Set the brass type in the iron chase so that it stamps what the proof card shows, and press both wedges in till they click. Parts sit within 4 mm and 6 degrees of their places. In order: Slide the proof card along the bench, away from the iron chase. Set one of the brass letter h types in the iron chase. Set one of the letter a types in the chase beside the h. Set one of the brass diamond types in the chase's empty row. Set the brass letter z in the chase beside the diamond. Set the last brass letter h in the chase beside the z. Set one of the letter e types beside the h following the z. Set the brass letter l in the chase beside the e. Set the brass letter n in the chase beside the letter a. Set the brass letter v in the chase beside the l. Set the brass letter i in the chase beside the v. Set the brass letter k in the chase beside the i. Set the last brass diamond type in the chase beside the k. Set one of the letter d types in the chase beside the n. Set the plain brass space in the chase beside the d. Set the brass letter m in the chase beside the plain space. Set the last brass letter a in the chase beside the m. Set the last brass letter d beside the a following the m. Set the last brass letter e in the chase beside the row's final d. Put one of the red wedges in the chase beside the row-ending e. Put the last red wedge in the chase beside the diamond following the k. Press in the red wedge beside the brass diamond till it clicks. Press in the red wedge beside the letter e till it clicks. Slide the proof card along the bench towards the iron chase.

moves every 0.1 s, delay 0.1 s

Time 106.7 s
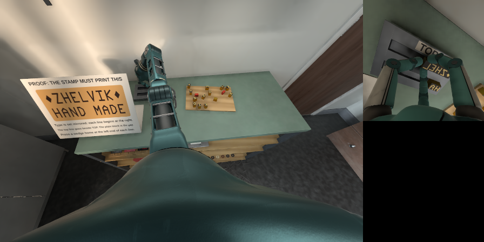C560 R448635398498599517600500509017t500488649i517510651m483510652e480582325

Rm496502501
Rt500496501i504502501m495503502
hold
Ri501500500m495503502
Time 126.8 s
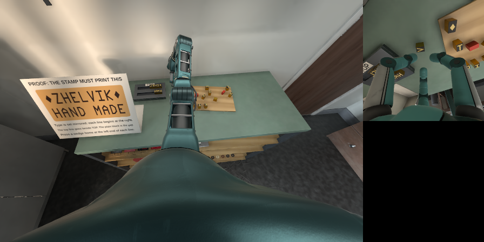C560 R492628395496598482555488418031t500476653i521512652m479512652e501585326

R499510500502496508500
R499511500
R499508500
hold
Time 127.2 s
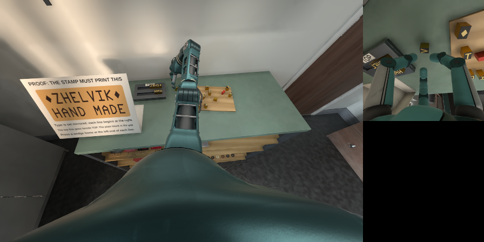C560 R491631395484597484562497421031t500476653i521512652m479512652e505586325

hold
hold
R501504500500498500500
R501508501500497500500
R501510501500497500500
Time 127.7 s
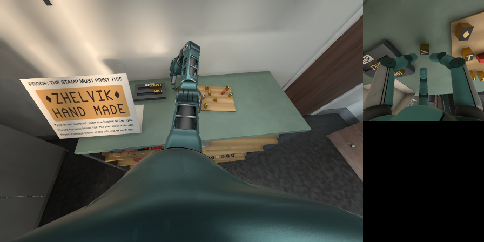C560 R491632395484597484562497422031t500476653i521512652m479512652e505586325

R500510500
R500509500
R500508500t500504499i498499500m502499500
R500505500t500506499i496498500m503498500
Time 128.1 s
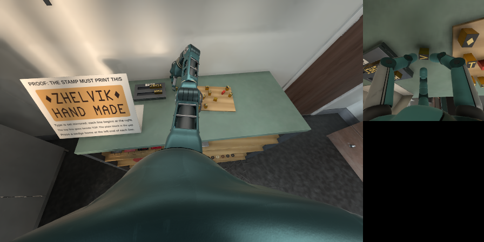C560 R491637395484597483565497424031t500476653i521512652m479512652e505585326

R500503500t500506500
R500501500i496498500m504498500
Rt500501500i498499499m501499500
Rt500505497i492496496m506497497
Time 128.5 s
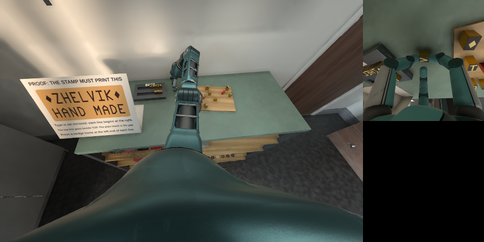C560 R491638395484597484565498424024t500480653i519511653m483510652e505585326

Rt500509495i487493493m510494494
R500501500t500511495i486492493m511494494
Rt500511495m508495496
R500499500
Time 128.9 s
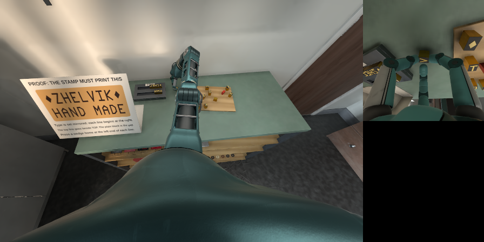C560 R491638395484597483565497424015t500481652i517510652m492504647e505586325

R500497500
R500492500
R500484500
R500478500500499499500
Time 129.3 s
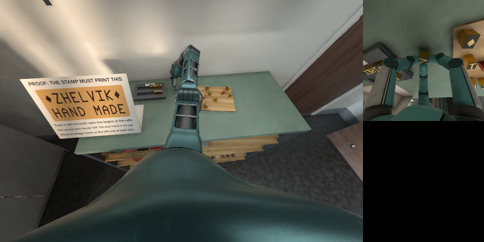C560 R491636395484597483564497424013t500482652i517510652m495503646e505586325

R499477500502493497500
R496480500505487496500
R494488501508479494500
R493495502511473492500
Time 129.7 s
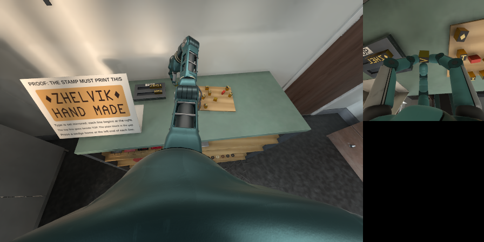C560 R491627395491599487574498433013t500482652i517510652m495503646e504583326

R491498503512470491500
R490498504512469490500
R490498506512469491500
R489498507512469492500
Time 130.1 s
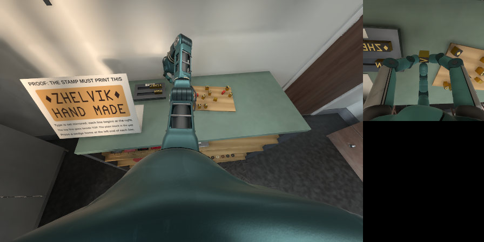C560 R488626397507600504595494470013t500482652i517510652m495503646e500585326

R489498508512469492500
R489498509513469491500
R488498509513468492500
R487498509513468492500
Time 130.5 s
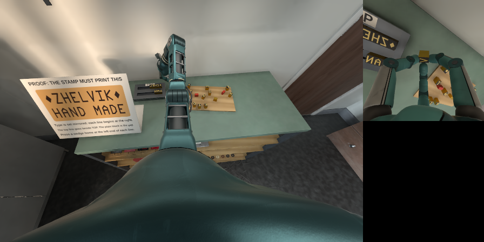C560 R483626402512595527598484513013t500482652i517510652m495503646e495587325

R487497509513469492500
R486497509513469492500
R486497509513469492500
R485497509513469491500
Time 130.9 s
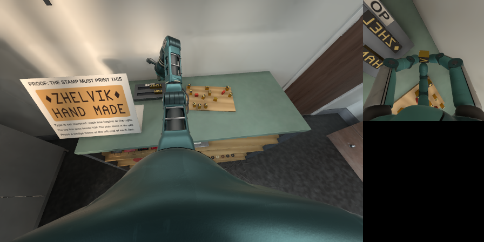C560 R477624406505587549580467550013t500482652i517510652m495503646e493589324

R485497508513469491500
R486497507513469491500
R486497506513469491500
R485497505513469491500
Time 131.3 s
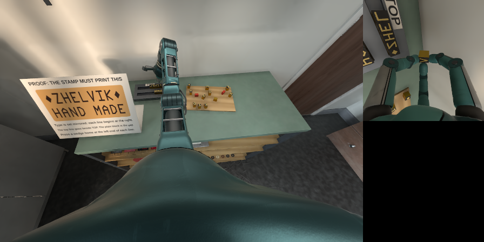C560 R471623410490576564546447571013t500482652i517510652m495503646e490591324

R485497503513469490500
R486497502513469490500
R486497501512469489500
R486497500511469489500
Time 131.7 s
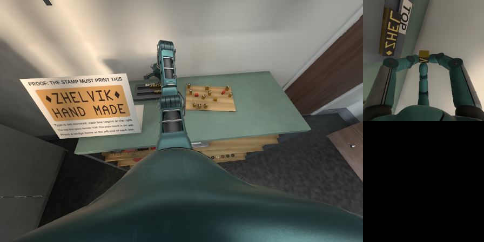C560 R464622412470567568504430571013t500482652i517510652m495503646e489592323

R486497498511469488500
R487498497511469488500
R487498495511469488500
R488498495511470487500
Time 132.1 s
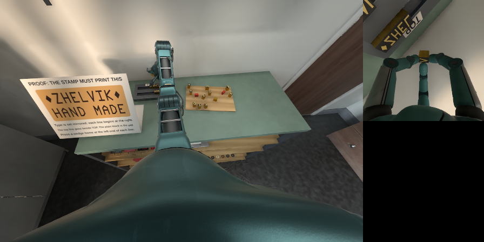C560 R458621411452563561463423551013t500482652i517510652m495503646e487592323

R488499494511470486500
R489499494510470486500
R489499493510470485500
R490499493510470485500
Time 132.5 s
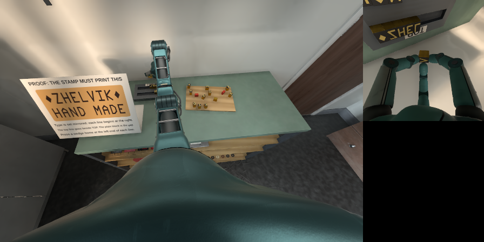C560 R453620408441566546432428516013t500482652i517510652m495503646e485592322

R490500492509470484500
R491500492509471484500
R490500492508471484500
R491501492508471483500
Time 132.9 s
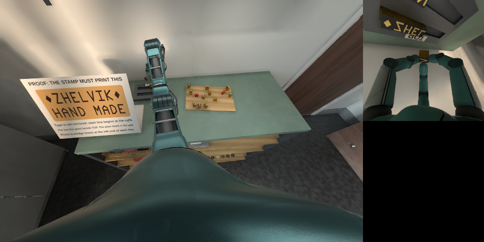C560 R449621404441575529419446475013t500482652i517510652m495503646e482591322

R492501492508471482500
R492502492507471482500
R492502492506471482500
R492503492506471481500
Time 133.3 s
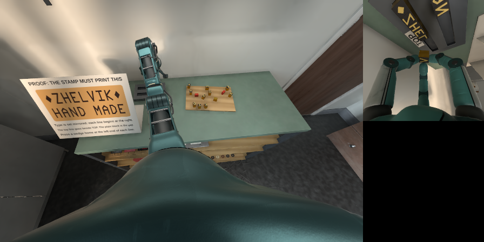C560 R445622400453587514428471437013t500482652i517510652m495503646e477590322

R493504493506474482500
R494504495505478484500
R496505496503482487500
R498506498503486490500
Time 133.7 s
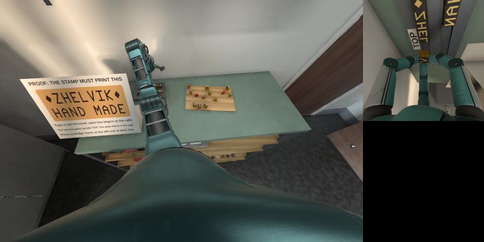C560 R443624398472596507451492413013t500482652i517510652m495503646e472590320

R499509499502492494500
R499512499
R500508500
R500503500500500501500
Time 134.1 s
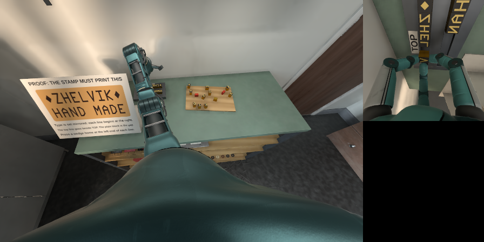C560 R443628397479598506459497409013t500482652i517510652m495503646e470591319

hold
hold
R500503500500500499500
R500508501
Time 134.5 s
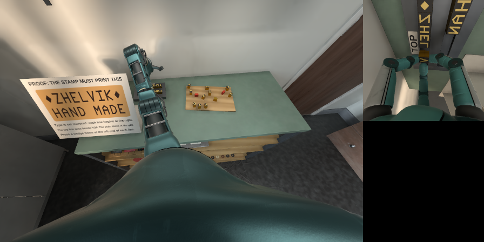C560 R443628397478597506460497409013t500482652i517510652m495503646e470592318

R500510501
R501510500
R502508500
R502507500
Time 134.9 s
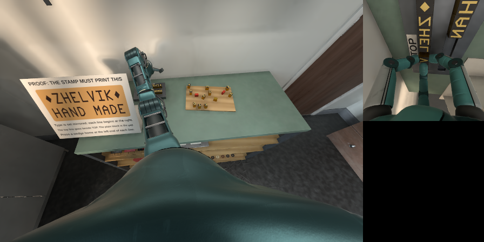C560 R443632397479598506460497409013t500482652i517510652m495503646e470593318

R503504500
R503503500
R502502500
R500502500
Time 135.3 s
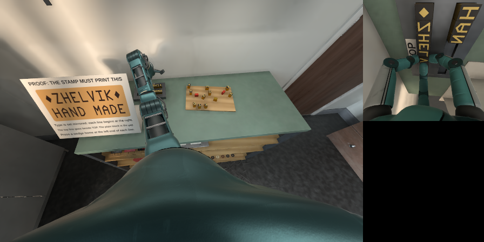C560 R444634398479598506460497409013t500482652i517510652m495503646e471594318

hold
hold
Rt500508497i490494496
Rt500503499i497498499
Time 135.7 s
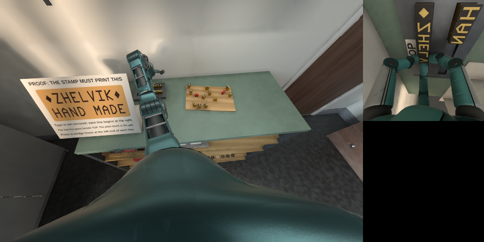C560 R444635398479598506460497409013t500482652i517510652m495503646e471594318

Rt500499500i501500500
Rt500499500i501501500m499501500
Rt500498500i502501500m498501501
Rt500498500i502501500m497502501
Rt500498499i503502500m497502500
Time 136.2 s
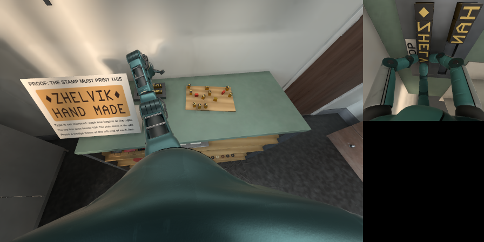C560 R444635398479598506460497409016t500479652i519511652m494503646e471594318

Rt500498499
Rt500499500
Ri503502501
hold
Ri503502501
hold
Ri503502501
hold
R500499500i503502501
R500492500
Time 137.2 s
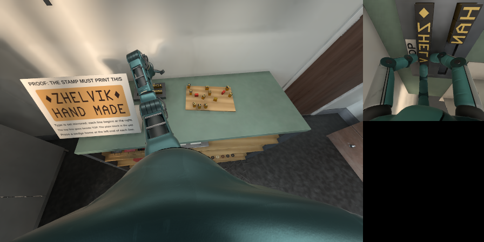C560 R444635398479598506460497409022t500477652i521512651m491505646e471594318

R502485500
R510479498499501501500i499499500m495503503
R520478494496501503500t500499500i498499500m492505505
R535483489494501505500m490506505
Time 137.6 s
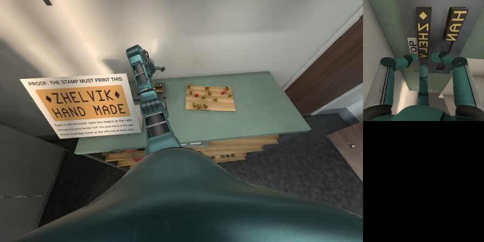C560 R447628397478597506459496409025t500477652i523513652m489506647e472593318

R549490484492501507500m492504504
R557496480492500508500m495503502
R560498476492499508500
R561500474494499508500
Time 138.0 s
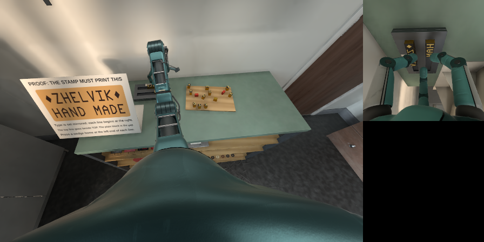C560 R467624389469595496459483410031t500476652i521512652m480511652e484598319

R561501473495499507500
R561502472497498507500
R560502471498498507500
R560502471500499506500m499501500
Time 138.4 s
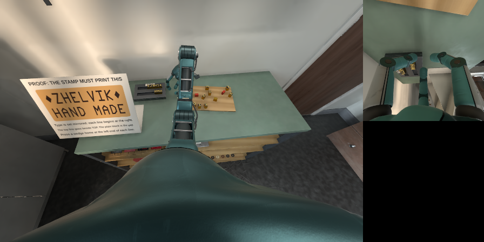C560 R492624377459591491463475410031t500476652i521512652m480512652e502606315

R558501471501500506500
R553501472501500505500
R547501474502500504500
R537503479502501502500
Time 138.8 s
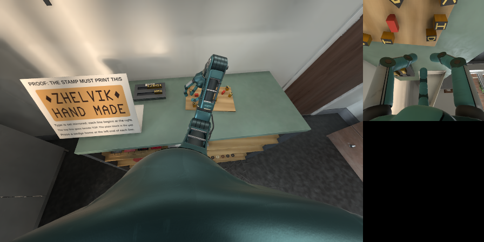C560 R515625365452587493466473410032t500476652i521512652m479512652e518612307

R528506484502501501500
R515510492
R505512497
R500509500
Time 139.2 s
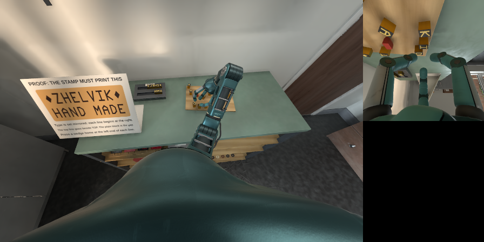C560 R525628360450587495465475410032t500476652i521512652m479512652e525615301

hold
R500500500
hold
R500500500
R500504500
R499508500
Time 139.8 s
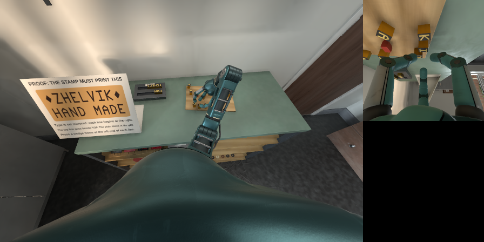C560 R525629360451587495465475410032t500476652i521512652m479512652e524616300

R499510500
R500510500500500501500
R500509500
R500507500t500502500i498499500m501499500
